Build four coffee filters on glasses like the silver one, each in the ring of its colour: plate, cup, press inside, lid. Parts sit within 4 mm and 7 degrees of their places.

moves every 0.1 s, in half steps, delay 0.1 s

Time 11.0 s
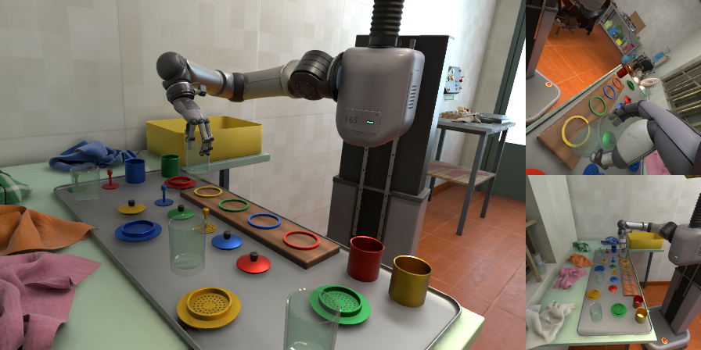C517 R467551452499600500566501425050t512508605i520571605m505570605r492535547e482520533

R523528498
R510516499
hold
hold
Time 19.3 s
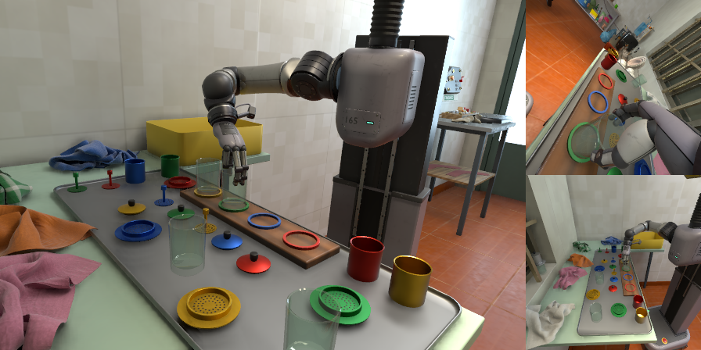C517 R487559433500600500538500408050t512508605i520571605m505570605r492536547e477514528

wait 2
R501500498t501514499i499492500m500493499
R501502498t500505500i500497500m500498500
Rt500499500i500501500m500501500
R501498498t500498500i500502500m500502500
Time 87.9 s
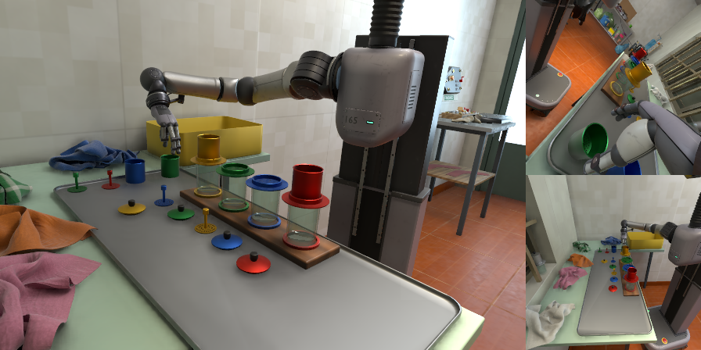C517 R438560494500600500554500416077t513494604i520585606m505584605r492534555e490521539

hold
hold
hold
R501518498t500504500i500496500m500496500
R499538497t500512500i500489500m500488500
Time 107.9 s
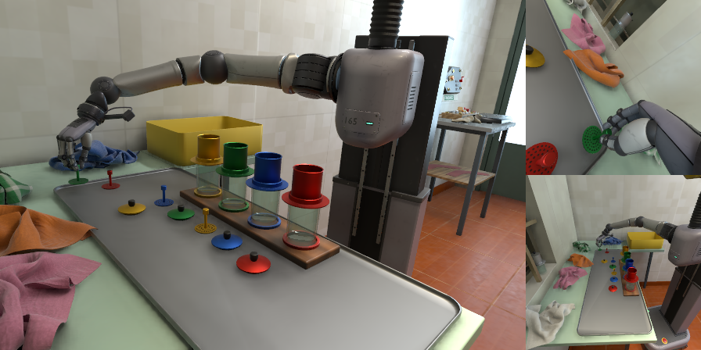C517 R393562455497600495455494411004t513531604i520548605m506548605r492534553e467504511

R614410477498476499500m499495498r500500498
R622416475499472502500
R627422474500468500500r500500498e529526551
R631428471500464500500
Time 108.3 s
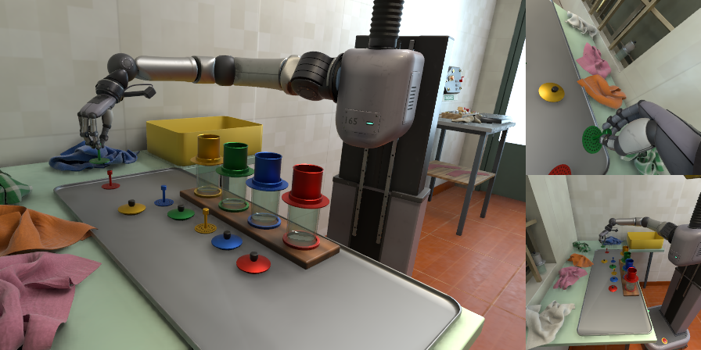C517 R409548452498600493466493406004t513531605i521548606m505548605r492534551e474507523

R631434471500460500500
R634438471498458499500i498493498r500501498
R637442470498456499500
R638446468498456499500
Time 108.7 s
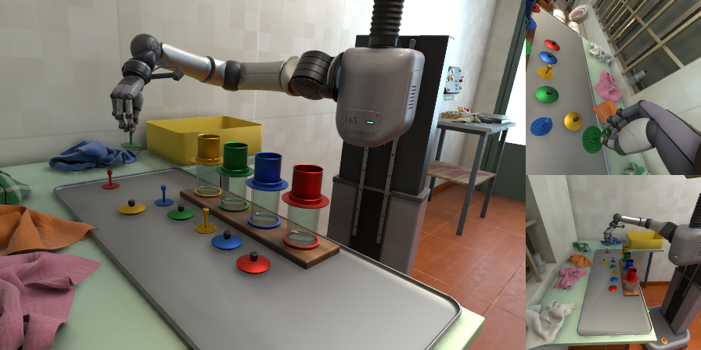C517 R430536447498600493486493401004t513531604i521548606m505547605r492534549e478510529

R640450470499456497500
R640454470499456497500m500497498r500501499
R642460469499458497500
R642464469498460499500
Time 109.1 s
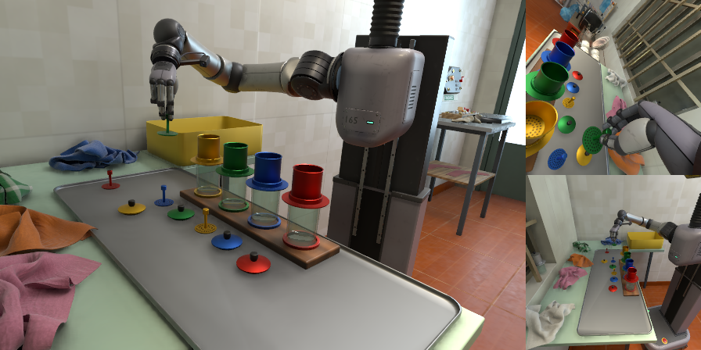C517 R456527441501600492513492401004t513531605i520548606m505547605r492535548e478511530

R641474468498464499500
R634486471498470499500
R615504475499476497500
R591518479499484497500
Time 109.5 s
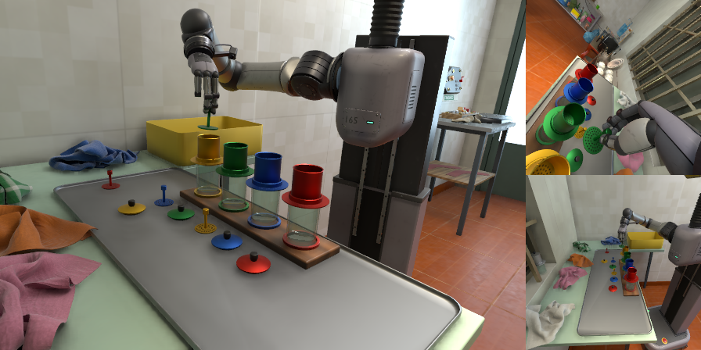C517 R478523436502600491532491406004t512531604i520548606m505547604r492536547e477509528

R560526488501490498500
R533526492500494500500
hold
R506508499
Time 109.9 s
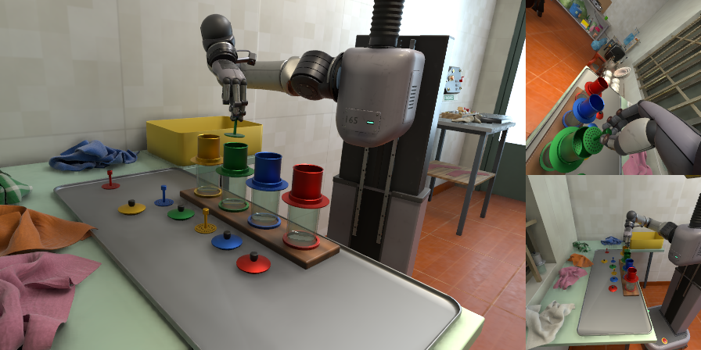C517 R487527434503600492538491408004t512531604i520548606m505547604r492536547e477509528

hold
hold
R501500498
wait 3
R499500497
hold
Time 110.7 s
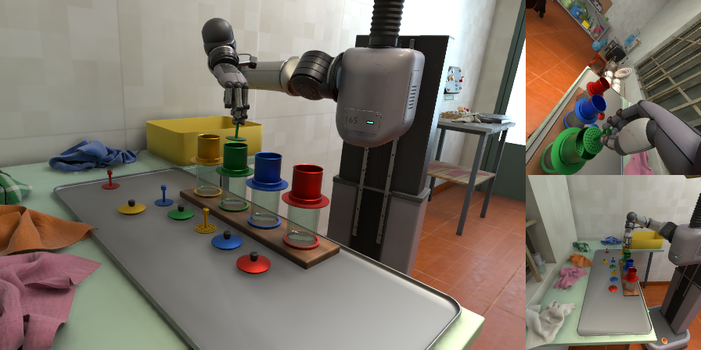C517 R488528434503600492538491408004t512531604i520548606m505547604r492536547e477509528

hold
R501500498i498492497m500498500
hold
hold
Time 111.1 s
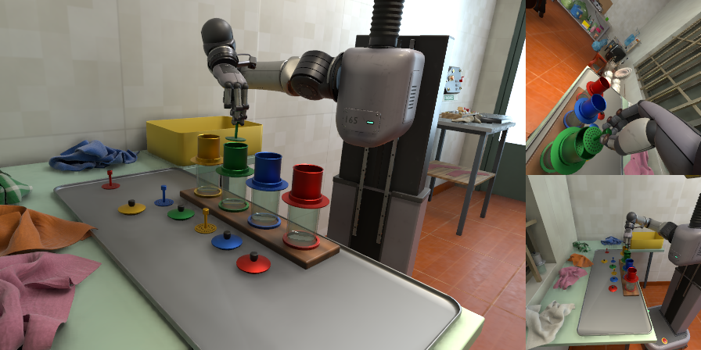C517 R487528434503600492538491408004t512531604i520548606m505547605r492536547e477509528

R502504501501500498500
R502512501502500497500
R502528501
R502542501
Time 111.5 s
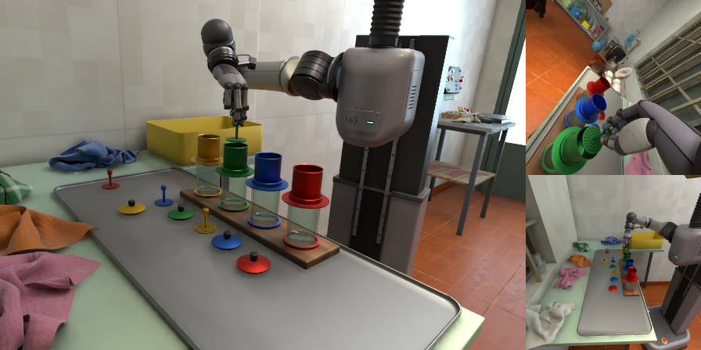C517 R488529434504600492538491408004t512531604i520548606m505548605r492536547e477509528

R502552501
R503556499
R501548498
R501538498
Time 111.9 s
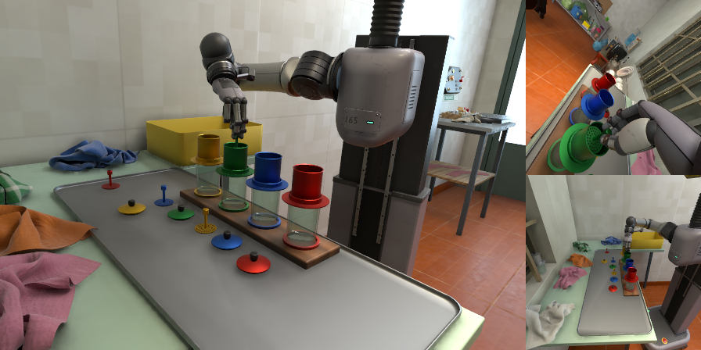C517 R488536434505600492538491408004t512531604i520548606m505548605r492536547e478511530

R501522498
Rm500497498
hold
hold
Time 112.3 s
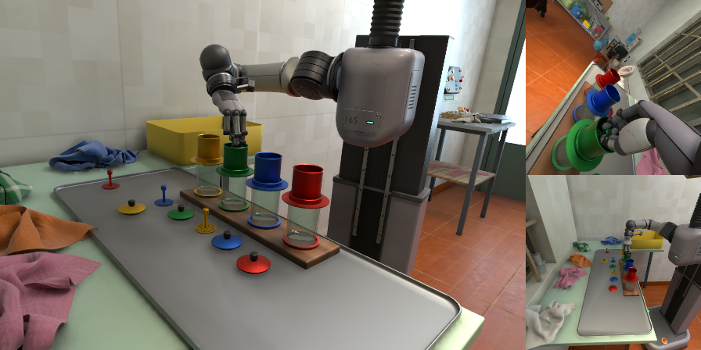C517 R488541434505600492538491408004t512531604i520548606m505548605r492536547e479512531

hold
R501496498t501505499i499496499m500499500
R501494498t501500500i500499500m500500501
R501490498t500499500i500502500m500502500
